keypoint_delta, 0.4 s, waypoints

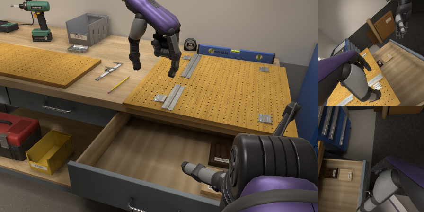R 148 518 426, -35 60 71, 59 73 -33, 168, tips 26 -19 216, 37 182 218, 7 183 219, -22 184 213, -49 181 180. L 0 377 870, -2 100 1, -94 -2 34, 66, tips 26 -19 218, 26 -145 220, 11 -76 130, -17 -70 116, -38 -68 104. Camera 1400, 2 52 85, 100 -4 0

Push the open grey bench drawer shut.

R514558519518462513488489527t500500500i500500500m500500500r500500500l500500500 L500500500496500502504500499t500500500i500500500m500500500r500500499l500500500
